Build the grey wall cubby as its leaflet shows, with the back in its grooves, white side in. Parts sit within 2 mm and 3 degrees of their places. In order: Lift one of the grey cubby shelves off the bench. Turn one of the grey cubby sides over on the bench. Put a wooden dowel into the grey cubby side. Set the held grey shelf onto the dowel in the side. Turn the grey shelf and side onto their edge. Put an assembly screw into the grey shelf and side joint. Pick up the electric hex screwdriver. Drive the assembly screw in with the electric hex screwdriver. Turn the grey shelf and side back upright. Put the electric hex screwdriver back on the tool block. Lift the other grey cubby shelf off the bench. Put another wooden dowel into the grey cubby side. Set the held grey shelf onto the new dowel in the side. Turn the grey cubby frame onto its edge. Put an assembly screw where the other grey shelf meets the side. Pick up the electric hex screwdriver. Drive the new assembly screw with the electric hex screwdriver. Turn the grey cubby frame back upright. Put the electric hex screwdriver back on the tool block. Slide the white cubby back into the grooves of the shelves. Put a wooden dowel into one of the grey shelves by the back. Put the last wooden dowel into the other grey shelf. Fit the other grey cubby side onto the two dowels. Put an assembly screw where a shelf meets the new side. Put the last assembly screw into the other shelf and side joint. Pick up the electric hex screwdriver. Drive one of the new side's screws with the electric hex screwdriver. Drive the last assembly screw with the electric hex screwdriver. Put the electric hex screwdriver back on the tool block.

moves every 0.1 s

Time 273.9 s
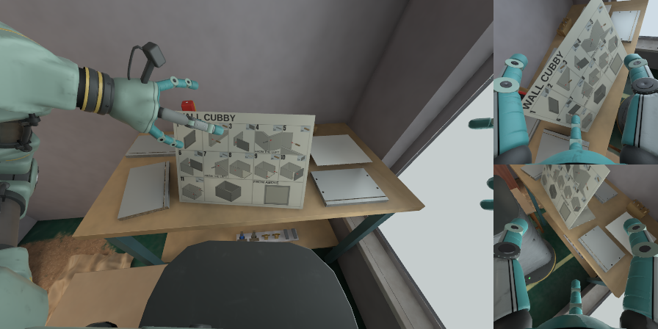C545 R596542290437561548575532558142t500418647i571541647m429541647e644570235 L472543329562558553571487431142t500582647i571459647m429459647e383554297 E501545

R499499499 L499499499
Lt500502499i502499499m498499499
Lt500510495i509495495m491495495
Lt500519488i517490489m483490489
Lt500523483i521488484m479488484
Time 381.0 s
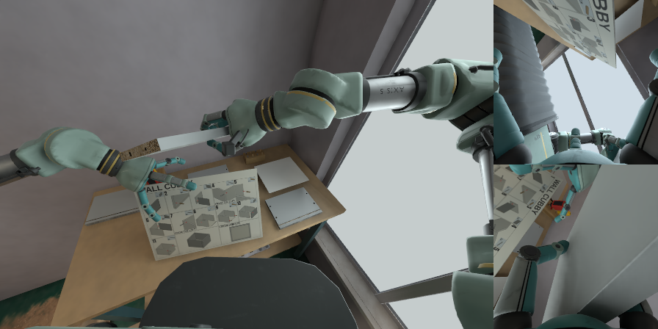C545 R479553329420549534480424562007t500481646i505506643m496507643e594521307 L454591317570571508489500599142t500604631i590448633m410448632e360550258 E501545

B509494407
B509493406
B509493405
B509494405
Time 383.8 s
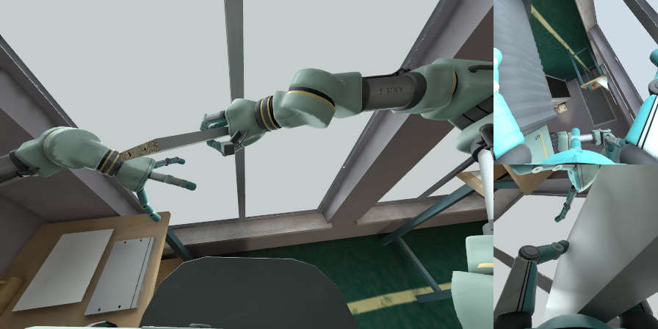C545 R479553329420549534480424562007t500481646i505506643m496507643e596520305 L454591317570571508489500599142t500604631i590448633m410448632e361550263 E501545

hold
hold
hold
hold
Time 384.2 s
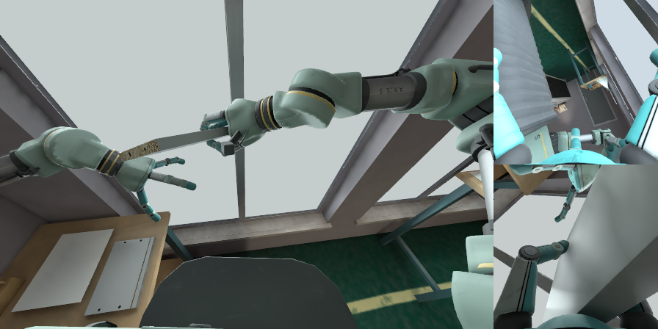C545 R479553329420549534479424562007t500481646i505506643m496507643e597521305 L454591317570571508489500599142t500604631i590448633m410448632e362550263 E501545

hold
E505501
E525504
E557509
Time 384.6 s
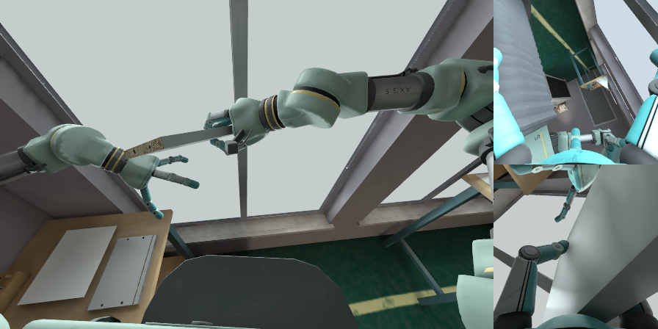C545 R481553330421549536481424562007t500481646i505506643m496507643e598520303 L456591318570571507491500600142t500604631i590448633m410448632e362550266 E502545

E593515
E621521
Ri463475452m536474450 E637523
Ri464475452m535474450 E635523
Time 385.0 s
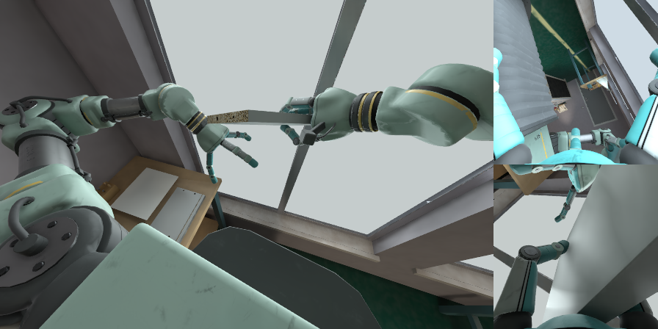C549 R525551330442549565507424565007t500481646i505506643m496507643e621519259 L497589329567571478532500595142t500604631i590448633m410448632e390549320 E526549

E617520
Ri465475452m534474450 E583514
Ri466475452m533474450
Ri467475452
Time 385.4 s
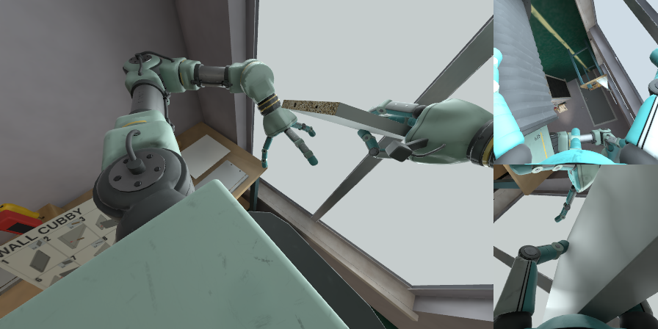C553 R564549314472549582532424556007t500481646i505506643m496507643e624517210 L538587324553571453567500574142t500604631i590448633m410448632e436547357 E550553

Rt500542467m532474450
Ri468475452m531475451
Rm530475451
Ri469475453m529475451
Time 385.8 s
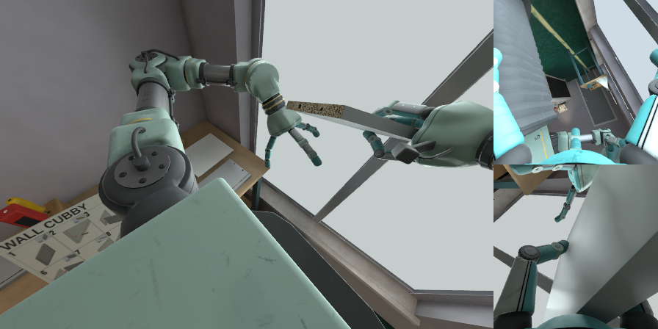C553 R566549312474549583534424555007t500481646i506506642m496507642e623517207 L540587323552571452569500573142t500604631i590448633m410448632e439547359 E551553

Ri470475453
Ri468475454m530475453 L499500498502501500500
Ri467475455m531475454 L498503498505504499500
Ri466475455m532475454 L495509497511509497500
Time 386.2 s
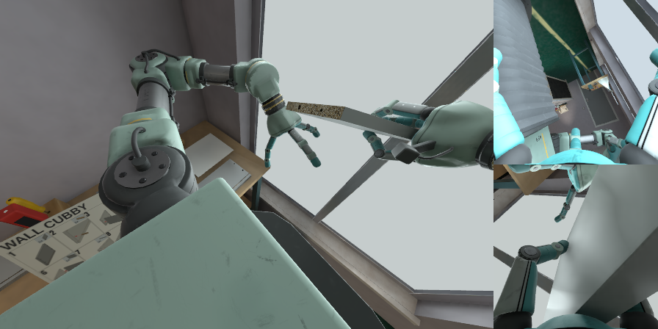C553 R566549312474549583534424555007t500481646i506506641m497507642e623517207 L540588323551571452569499572142t500604631i590448633m410448632e440547359 E551553

Ri465475455m533474454 L492515497518515495500
L488521497523520494500
Ri464475455m534474454 L486525498527524494500
Rm534474453 L483528500528526494500
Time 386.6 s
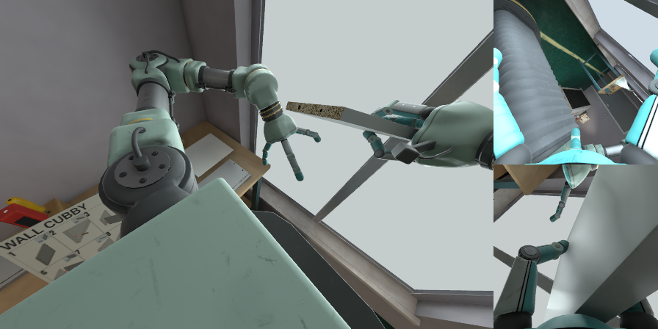C553 R566549312474549583534424555007t500481646i506506641m497507642e623517207 L537594323548578458580481557142t500604631i590448633m410447632e439547359 E551553

Rm535474453 L482529501527528494500
Ri463475454 L480529503526528494500
L479529504525529495500
L477528504524529496500
